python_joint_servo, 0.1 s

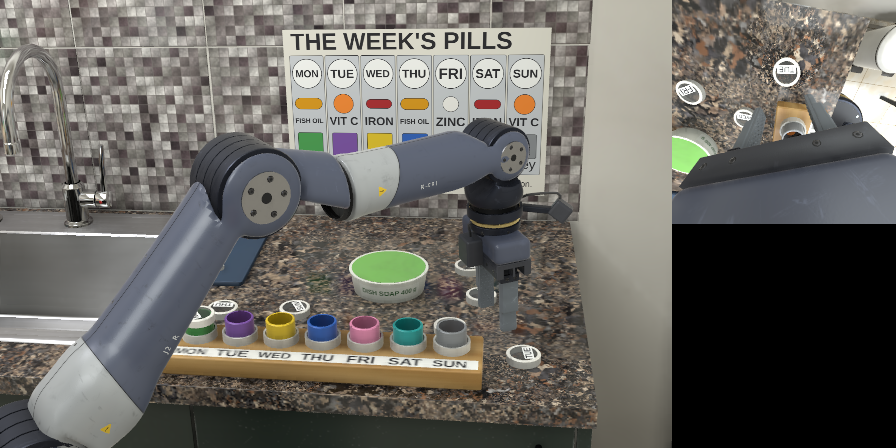R joints 47 51 39 -1 87 -164, 479 -448 934, 2 -4 -100, -89 -47 0, 59. Torso joints 383. Base. Camera -657 -502 1535, 90 21 -39, 21 -98 -4
arm.servo_j([0.816, 0.897, 0.676, -0.010, 1.523, -2.871])
arm.gripper.move(0.059)
torso.move(0.383)
base.move(0.000, 0.000, 0.000)

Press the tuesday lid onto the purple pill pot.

arm.servo_j([0.844, 1.010, 0.511, -0.002, 1.599, -2.885])
